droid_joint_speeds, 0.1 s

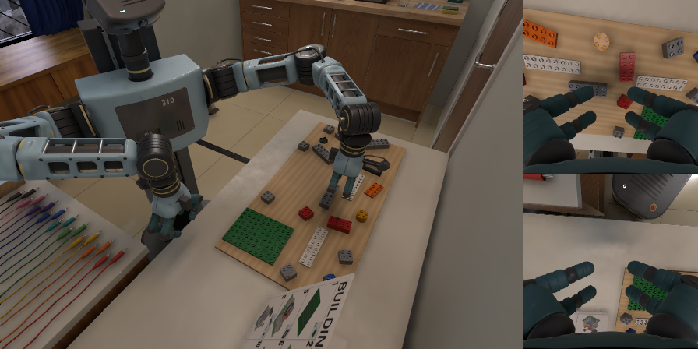R joints 122 31 -111 112 -66 77 133, 403 -73 875, 0 0 -100, -50 87 0, 37, tips 19 -26 111, 19 27 111, -19 27 111, -19 -27 111. L joints 113 53 -111 81 -76 90 -33, 533 337 881, 0 0 -100, 53 -85 0, 37, tips 19 27 111, 19 -27 112, -19 -27 112, -19 27 112. Torso joints 542. Base. Camera 870 -124 1451, -61 38 -69, 54 84 -2

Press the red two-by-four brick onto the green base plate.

[0.00, 0.00, 0.00, 0.00, 0.00, 0.00, 0.00, 0.70, 0.000, 0.010, -0.005, 0.000, -0.011, -0.004, 0.000, -0.011, -0.004, 0.000, 0.011, -0.004, -0.05, -0.15, 0.02, -0.19, 0.04, 0.01, -0.01, 0.69, 0.000, 0.000, 0.000, 0.000, 0.000, 0.000, 0.000, 0.000, 0.000, 0.000, 0.000, 0.000, 0.000, 0.000, 0.000, 0.00]
